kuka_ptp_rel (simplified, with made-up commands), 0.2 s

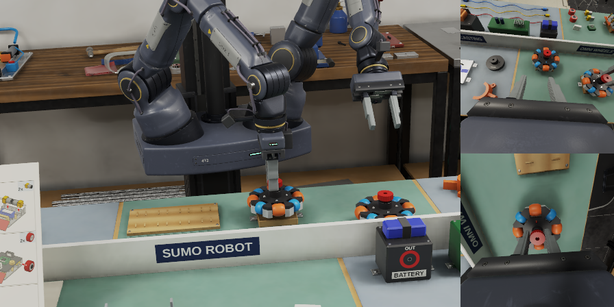R joints -40 54 -24 77 1 60 -56, 522 4 87, 0 0 -100, -98 18 0, 31. L joints 43 8 33 125 17 -1 131, 498 273 178, 75 -14 -65, -18 -98 0, 45. Torso joints 524. Base. Camera 1892 -384 717, -91 20 -37, 23 97 -5

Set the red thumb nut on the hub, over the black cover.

R: PTP_REL {A1 -3.66, A2 1.44, A3 -6.38, A4 0.31, A5 6.24, A6 0.18, A7 21.84}
R: GRIP(27.1)
